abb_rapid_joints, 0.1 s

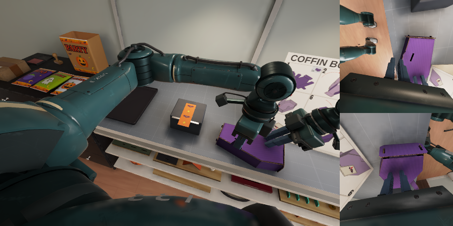R joints 70 34 -71 81 100 -78 -61, 510 -91 900, -12 51 -85, -98 -22 0, 18. L joints 86 15 -85 97 86 -93 -17, 416 -4 939, 0 -1 -100, 99 -15 0, 9. Torso joints 374. Base. Head 31 45. Camera 98 43 1305, 61 37 -70, 52 -85 0
T_ROB_R: MoveAbsJ [69.8,34.2,-71.4,80.6,100.0,-78.3,-61.4], vmax, fine, tool0;
T_ROB_R: g_MoveTo 18.1;
T_ROB_L: MoveAbsJ [85.6,15.3,-85.4,97.4,86.2,-93.4,-16.7], vmax, fine, tool0;
T_ROB_L: g_MoveTo 9.4;
Set_torso [374.2];
Set_base [0.0,0.0,0.0];
Set_head [31.4,44.6];

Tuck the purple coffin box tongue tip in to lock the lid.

T_ROB_R: MoveAbsJ [69.5,34.0,-71.6,80.3,99.7,-78.2,-61.5], vmax, fine, tool0;
T_ROB_R: g_MoveTo 18.0;
T_ROB_L: MoveAbsJ [85.5,15.2,-85.5,96.5,86.0,-93.2,-17.3], vmax, fine, tool0;
T_ROB_L: g_MoveTo 9.7;
Set_base [-0.1,0.1,0.0];
